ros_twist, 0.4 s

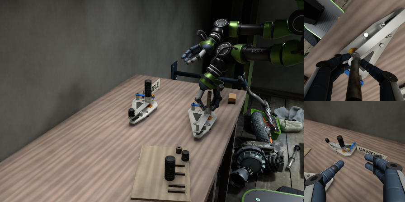R 578 -135 211, 75 33 -57, 40 -91 0, 49, tips 0 -34 145, 12 33 146, -12 33 146. L 452 61 70, -2 0 -100, 84 55 -2, 18, tips 0 20 144, 12 -17 147, -12 -12 146. Base. Camera 396 1188 596, 24 -88 -41, -97 -26 0

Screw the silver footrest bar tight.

right_twist: {linear: {x: 0.000, y: -0.001, z: 0.000}, angular: {x: 0.00, y: 0.00, z: 0.00}}
right_gripper: {position: 0.050}
right_thumb: {thumb_x: 0.000, thumb_y: 0.000, thumb_z: 0.000}
right_index: {index_x: 0.000, index_y: 0.000, index_z: 0.000}
right_middle: {middle_x: 0.000, middle_y: 0.000, middle_z: 0.000}
left_twist: {linear: {x: -0.002, y: -0.001, z: 0.000}, angular: {x: 0.01, y: -0.01, z: -1.55}}
left_gripper: {position: 0.003}
left_thumb: {thumb_x: 0.000, thumb_y: 0.000, thumb_z: 0.000}
left_index: {index_x: 0.000, index_y: 0.000, index_z: 0.000}
left_middle: {middle_x: 0.000, middle_y: 0.000, middle_z: 0.000}
cmd_vel: {linear: {x: 0.000, y: 0.000}, angular: {z: 0.000}}
